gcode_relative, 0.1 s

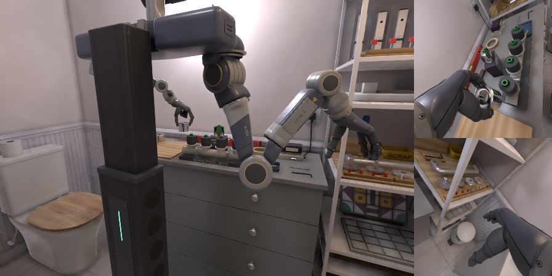R 209 -565 188, 0 1 -100, 50 -87 -1, 96, tips 15 -12 123, 21 106 124, 4 106 125, -13 107 122, -28 104 102. L 437 194 188, 0 0 -100, -75 66 0, 52, tips 15 -10 124, 24 -77 125, 6 -78 126, -10 -42 56, -22 -41 51. Base. Camera -524 -485 388, 85 47 -24, 48 -88 -1

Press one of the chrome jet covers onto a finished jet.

T2 G91 G1 X2.5 Y-23.9 Z5.1 A0.1 B-0.2 C-1.2 S37.3
